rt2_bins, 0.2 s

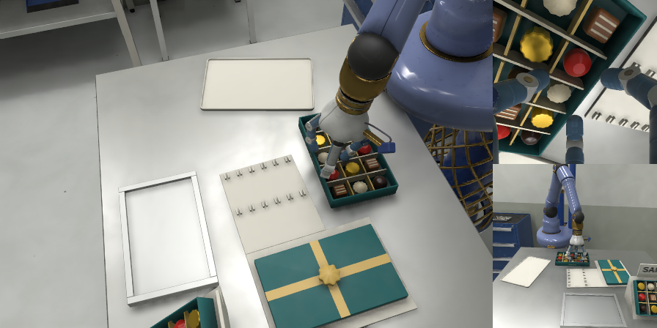R 401 249 947, 18 2 -98, 98 12 18, 54, tips 0 -35 147, 30 17 147, -30 17 147. Camera 581 743 1657, -2 -58 -82, -99 12 -6

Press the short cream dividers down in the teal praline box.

0 128 127 124 128 127 128 158 128 128 128 128 128 128 128 128 128
